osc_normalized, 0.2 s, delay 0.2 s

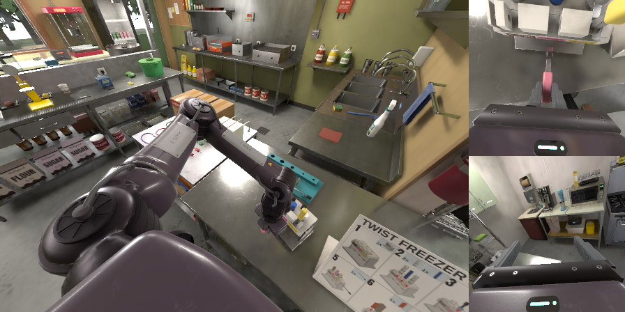R 110 -657 594, 49 -83 -26, -87 -43 -24, 110. L 386 113 134, 5 -1 -100, -27 -96 0, 19. Base. Head 40 44. Camera 117 52 758, 55 47 -69, 65 -76 0

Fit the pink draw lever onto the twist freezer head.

[0.003, -0.002, -0.001, 0.000, 0.000, 0.000, -1.00, 0.039, -0.014, 0.056, -0.016, -0.058, -0.005, 0.68, 0.000, 0.000, 0.000, 0.000, 0.000]
